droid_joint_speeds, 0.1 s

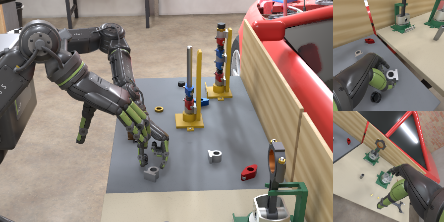R joints 127 81 -82 99 91 -98 18, 398 -447 379, 0 0 -100, 100 0 0, 96, tips 15 -12 123, 21 106 124, 4 106 125, -13 107 122, -28 104 102. L joints 87 31 -109 109 39 -38 103, 462 -36 44, -12 -48 -87, -97 24 0, 27, tips 15 -18 124, 15 -76 126, 6 -44 74, -10 -41 66, -21 -39 60. Torso joints 330. Base. Camera 491 -1196 816, 1 89 -46, 100 -2 -2

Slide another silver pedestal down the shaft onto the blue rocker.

[0.00, 0.00, 0.00, 0.01, 0.00, 0.00, 0.00, 0.00, 0.000, 0.000, 0.000, 0.000, 0.000, 0.000, 0.000, 0.000, 0.000, 0.000, 0.000, 0.000, 0.000, 0.000, 0.000, -0.17, -0.04, 0.02, -0.14, -0.13, 0.06, -0.01, 0.78, 0.001, -0.023, 0.000, 0.000, 0.025, 0.000, 0.000, 0.000, 0.000, 0.000, 0.000, 0.000, 0.000, 0.000, 0.000, 0.000, 0.000, 0.000, 0.00]
